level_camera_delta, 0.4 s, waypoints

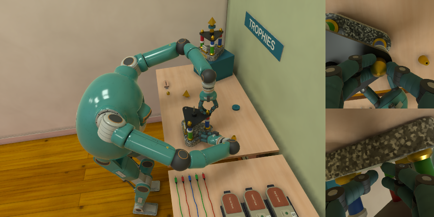R 118 997 868, -50 40 77, -86 -26 -43, 4, tips 0 -11 146, 12 10 147, -12 10 147. L 153 879 932, 0 100 0, 99 0 -13, 14, tips 0 16 145, 12 -13 146, -12 -16 147. Base. Camera 1056, -8 66 74, 99 11 0

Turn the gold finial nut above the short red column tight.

R500505500499500499498t500500500i500496499m500500499 L500500498500603501487t500484494i500511496m500512496 B500500500
